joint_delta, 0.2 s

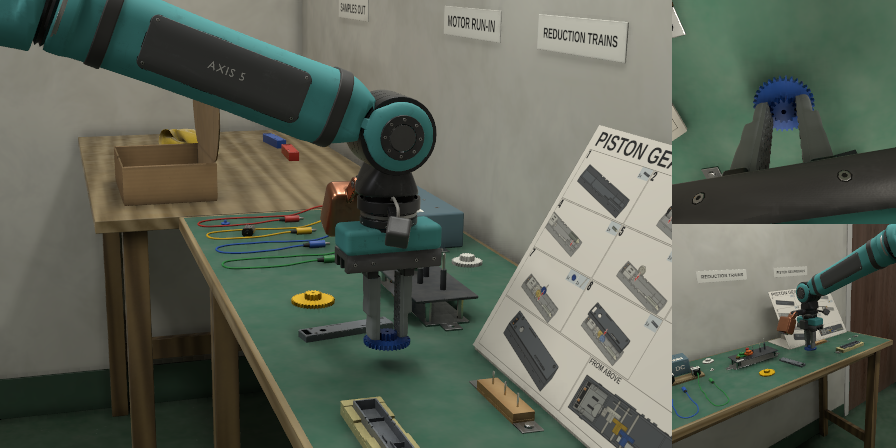R joints 82 1 110 0 68 -92, 139 -584 48, 0 0 -100, -17 99 0, 22. Base. Camera -932 -384 439, 96 -13 -24, -13 -99 0

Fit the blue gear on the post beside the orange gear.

R471505434499561539489 B500500500
